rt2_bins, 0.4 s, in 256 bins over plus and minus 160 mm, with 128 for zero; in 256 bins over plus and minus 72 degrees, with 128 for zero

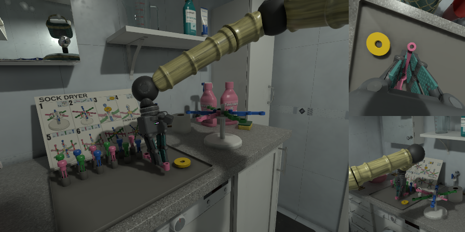R 746 -88 51, -22 2 -98, 8 100 0, 11. Base. Camera 326 224 307, 71 -66 -22, -69 -72 -5

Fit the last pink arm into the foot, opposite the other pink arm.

0 126 89 196 128 127 115 255 128 128 128
